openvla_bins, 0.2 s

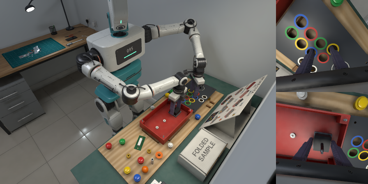R 245 117 1102, 4 74 67, 70 -50 51, 62. L 401 12 1218, 4 74 67, -15 -66 74, 51. Base. Camera 1681, -4 -74 -67

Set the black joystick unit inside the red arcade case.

128 126 126 128 128 128 124 128 128 128 128 128 128 82 128 128 128
